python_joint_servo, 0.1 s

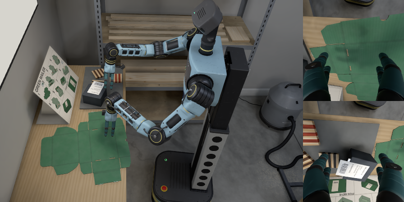R joints 45 23 -37 76 45 -93 -75, 572 -190 136, 12 13 -98, -22 97 11, 112, tips 19 -66 131, 19 66 131, -19 66 131, -19 -66 131. L joints 30 16 -39 85 29 -90 -42, 512 100 67, 16 -7 -99, -19 98 -10, 112, tips 19 66 131, 19 -66 131, -19 -66 131, -19 66 131. Torso joints 787. Base. Camera 260 1145 1324, 2 -71 -70, -99 -9 6
right.servo_j([0.779, 0.409, -0.641, 1.323, 0.786, -1.630, -1.314])
right.gripper.move(0.112)
right.move_thumb(0.019, -0.066, 0.131)
right.move_index(0.019, 0.066, 0.131)
right.move_middle(-0.019, 0.066, 0.131)
right.move_ring(-0.019, -0.066, 0.131)
left.servo_j([0.529, 0.271, -0.684, 1.489, 0.500, -1.575, -0.739])
left.gripper.move(0.112)
left.move_thumb(0.019, 0.066, 0.131)
left.move_index(0.019, -0.066, 0.131)
left.move_middle(-0.019, -0.066, 0.131)
left.move_ring(-0.019, 0.066, 0.131)
torso.move(0.787)
base.move(0.000, 0.000, 0.000)

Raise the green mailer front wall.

right.servo_j([0.782, 0.404, -0.645, 1.321, 0.783, -1.632, -1.310])
left.servo_j([0.528, 0.275, -0.680, 1.489, 0.504, -1.573, -0.743])
base.move(0.018, 0.039, 0.020)
